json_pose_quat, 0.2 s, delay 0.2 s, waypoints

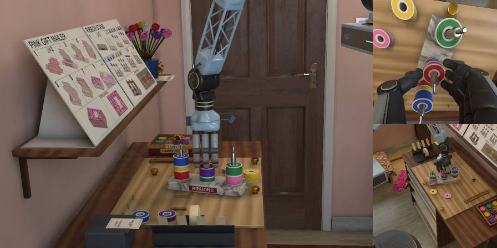R 677 25 117, 1 5 -100, 13 99 5, 50, tips 0 -40 176, 30 27 177, 0 34 179, -30 27 177. Camera 799 1703 680, -3 -97 -25, -100 5 -4
{"arm": {"position": [0.677, 0.025, 0.117], "rotation": [0.001, 0.065, 0.998, 0.027], "gripper": 0.050, "thumb": [0.000, -0.040, 0.176], "index": [0.030, 0.027, 0.177], "middle": [0.000, 0.034, 0.179], "ring": [-0.030, 0.027, 0.177]}}

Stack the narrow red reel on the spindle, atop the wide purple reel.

{"arm": {"position": [0.679, 0.028, 0.135], "gripper": 0.054, "thumb": [0.000, -0.041, 0.176], "index": [0.030, 0.028, 0.178], "middle": [0.000, 0.036, 0.179], "ring": [-0.030, 0.029, 0.177]}}
